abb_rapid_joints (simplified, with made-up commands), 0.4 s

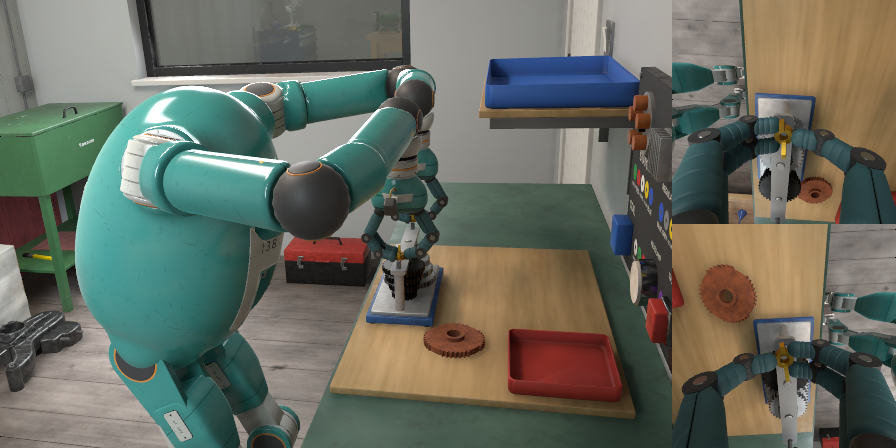R joints 95 56 -61 117 96 -97 -97, 401 -105 130, -2 1 -100, -100 0 2, 9, tips 0 -15 129, 12 12 131, -12 10 131. L joints 100 53 -67 115 -83 94 85, 400 83 129, -3 0 -100, 100 0 -3, 9, tips 0 16 129, 12 -11 131, -12 -11 131. Torso joints 447. Base. Camera 557 -1138 573, -23 91 -34, 97 23 -6
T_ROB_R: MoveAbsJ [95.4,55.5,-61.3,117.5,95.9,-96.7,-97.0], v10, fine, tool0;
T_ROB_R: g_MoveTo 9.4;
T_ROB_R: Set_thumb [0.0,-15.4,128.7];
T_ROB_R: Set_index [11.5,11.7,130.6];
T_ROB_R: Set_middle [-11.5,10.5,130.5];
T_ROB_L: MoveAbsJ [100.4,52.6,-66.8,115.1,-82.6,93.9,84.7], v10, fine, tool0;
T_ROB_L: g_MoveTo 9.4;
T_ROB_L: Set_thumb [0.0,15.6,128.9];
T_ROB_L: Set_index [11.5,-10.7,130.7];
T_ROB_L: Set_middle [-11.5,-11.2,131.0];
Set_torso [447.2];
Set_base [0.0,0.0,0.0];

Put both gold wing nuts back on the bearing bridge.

T_ROB_R: MoveAbsJ [94.2,55.2,-62.1,117.9,94.3,-95.8,-96.8], v40, fine, tool0;
T_ROB_R: g_MoveTo 0.0;
T_ROB_R: Set_thumb [0.0,-9.3,125.7];
T_ROB_R: Set_index [11.5,5.6,127.3];
T_ROB_R: Set_middle [-11.5,5.5,128.2];
T_ROB_L: MoveAbsJ [99.3,52.2,-67.6,115.5,-84.1,93.0,85.0], v40, fine, tool0;
T_ROB_L: g_MoveTo 0.0;
T_ROB_L: Set_thumb [0.0,9.5,126.7];
T_ROB_L: Set_index [11.5,-5.5,128.2];
T_ROB_L: Set_middle [-11.5,-5.1,127.5];
Set_base [-0.1,-0.2,0.0];
